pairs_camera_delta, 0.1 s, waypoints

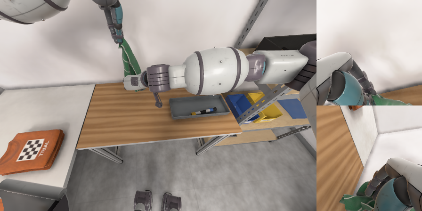R -108 -116 599, 2 -20 98, -100 -1 1, 32, tips 21 32 153, 30 84 154, 6 84 154. L -161 -282 462, -1 57 82, 40 75 -52, 0, tips 19 -49 154, 30 -65 155, 6 -57 153. Camera 1432, 0 -57 -82

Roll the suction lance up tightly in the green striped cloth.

R: position x=+0 y=+0 z=+0 rotation rx=-0.5 ry=-0.3 rz=+0.0 grip=-1 thumb thumb_x=+0 thumb_y=+0 thumb_z=+0 index index_x=+0 index_y=+0 index_z=+0 middle middle_x=+0 middle_y=+0 middle_z=+0 | L: position x=+0 y=+0 z=+1 rotation rx=+0.0 ry=+0.1 rz=+0.3 thumb thumb_x=+5 thumb_y=-17 thumb_z=-6 index index_x=-1 index_y=+13 index_z=-5 middle middle_x=+0 middle_y=+2 middle_z=-2
